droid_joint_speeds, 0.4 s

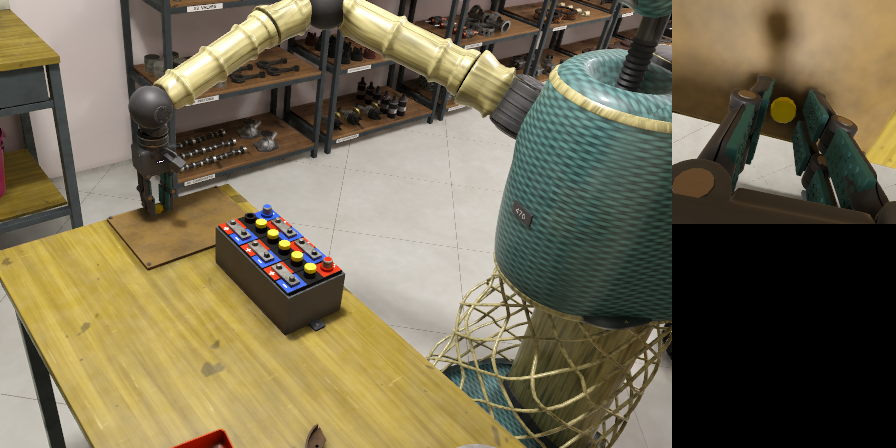R joints 113 46 47 80 -69 -69 97, 858 -419 32, 0 0 -100, 95 30 0, 29. Torso joints 546. Base. Camera 999 797 835, -36 -74 -57, -92 37 11

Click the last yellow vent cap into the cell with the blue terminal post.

[-0.01, 0.00, 0.00, -0.01, 0.00, 0.01, -0.01, 0.74, 0.000, 0.000, 0.000, 0.000]
